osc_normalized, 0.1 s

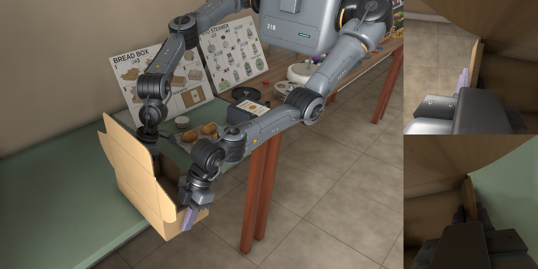R 707 -94 832, 38 -3 -92, -9 -100 -1, 30. L 726 146 824, 37 -4 -93, -9 -100 1, 14. Camera 1133 603 1520, -59 -58 -56, -70 71 1

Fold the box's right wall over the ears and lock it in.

[0.000, -0.018, -0.002, -0.005, -0.003, 0.005, 0.57, 0.000, -0.001, 0.000, 0.000, 0.000, 0.000, 0.80]
